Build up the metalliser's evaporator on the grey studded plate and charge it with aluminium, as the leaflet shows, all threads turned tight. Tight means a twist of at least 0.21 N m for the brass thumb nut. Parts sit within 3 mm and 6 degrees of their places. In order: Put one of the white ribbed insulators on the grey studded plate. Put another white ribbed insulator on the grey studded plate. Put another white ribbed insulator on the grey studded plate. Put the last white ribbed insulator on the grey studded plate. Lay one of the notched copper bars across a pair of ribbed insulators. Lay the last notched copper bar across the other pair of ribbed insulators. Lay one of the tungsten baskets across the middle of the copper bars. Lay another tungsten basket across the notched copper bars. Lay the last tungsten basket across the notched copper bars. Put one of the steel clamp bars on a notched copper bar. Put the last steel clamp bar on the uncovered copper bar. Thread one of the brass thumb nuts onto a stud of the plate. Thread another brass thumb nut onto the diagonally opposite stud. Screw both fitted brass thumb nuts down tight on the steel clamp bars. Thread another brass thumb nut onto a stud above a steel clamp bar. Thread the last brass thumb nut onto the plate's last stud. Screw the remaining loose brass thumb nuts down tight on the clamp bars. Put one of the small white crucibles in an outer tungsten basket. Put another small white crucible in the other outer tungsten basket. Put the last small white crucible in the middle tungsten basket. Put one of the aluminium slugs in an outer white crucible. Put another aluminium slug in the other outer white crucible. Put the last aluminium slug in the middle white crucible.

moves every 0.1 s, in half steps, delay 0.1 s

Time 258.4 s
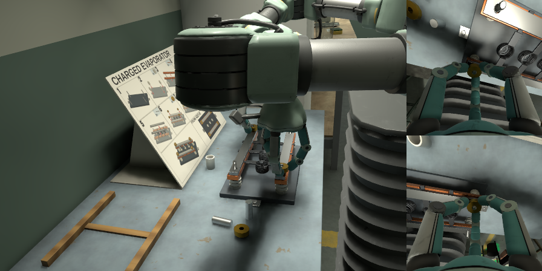C523 R527589472500600500562500578023t500480646i518506645m486513645e568517527 L535590414500600500451500587022t500519646i514488646m482493645e504521352

R504496498501522498500i477499490m512481490 L503496499500522500500
R504496498501516498500i477501490m511479490 L503496499500516500500i483522486m525504487
R504496498500512500500 L503496499500514500500
R504496498500512500500t501514493i477502490m510478490 L504498498500512500500
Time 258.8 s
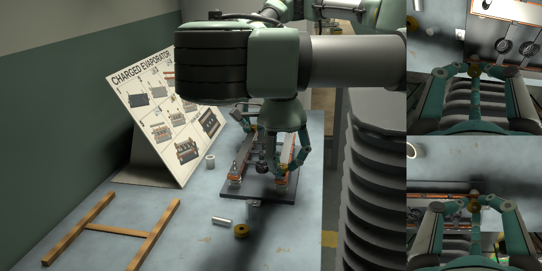C523 R527589472500600500573500568023t500481646i518505645m486513645e568517527 L534590415501600500465500593022t500519646i514488646m482493645e504520353

R504496498502512501500 L504498498500512500500i483523486m526503487
R504496498502514501500i477504491m509478490 L504496498500512500500
R504496498500512500500 L503496499500514500500
R505496496500512500500m509477490 L503496499500514500500
